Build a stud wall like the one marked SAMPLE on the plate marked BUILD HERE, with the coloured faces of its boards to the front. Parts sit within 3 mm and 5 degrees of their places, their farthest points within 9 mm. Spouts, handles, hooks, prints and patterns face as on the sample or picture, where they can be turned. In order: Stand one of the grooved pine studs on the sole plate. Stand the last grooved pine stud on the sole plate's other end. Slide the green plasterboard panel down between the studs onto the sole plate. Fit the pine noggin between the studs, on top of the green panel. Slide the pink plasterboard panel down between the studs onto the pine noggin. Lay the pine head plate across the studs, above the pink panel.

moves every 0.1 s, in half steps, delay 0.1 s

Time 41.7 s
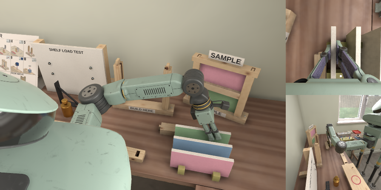C537 R563654392541591490478500403011e452624408

R497446502502498496500e499484498
R485436514505498490500e478486499
R468432529508498483500
R452428541511498479500
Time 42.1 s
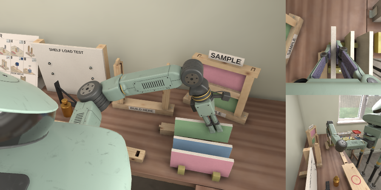C537 R562643393545589493478503402011e451621408

R442428547511496479500
R438430552507496481500
R440432551507498484500
R437430550506498487500
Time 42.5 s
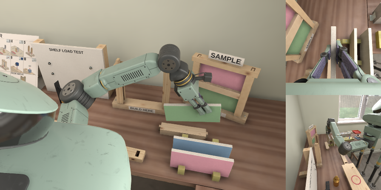C537 R551628402557582500482513402011e435620407

R435428547505498490500
R436430544504498491500
R437430546503500493500
R438430545502500496500
